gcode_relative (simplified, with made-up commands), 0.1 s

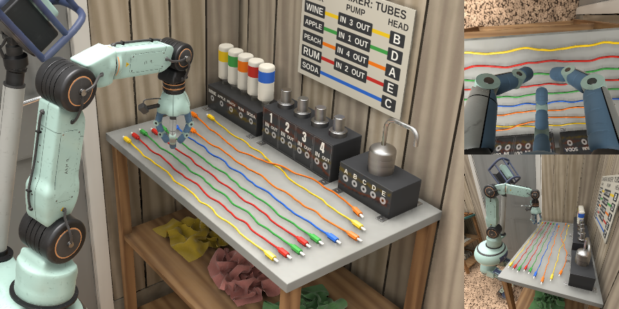R 387 102 113, -2 4 -100, 55 83 2, 26, tips 0 -21 147, 18 11 146, -18 11 146. Base. Camera -453 -1343 975, 51 71 -48, 82 -58 1

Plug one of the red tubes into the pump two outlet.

G91 G1 X1.9 Y7.3 Z1.3 A2.2 B1.4 C-1.8 S27.2
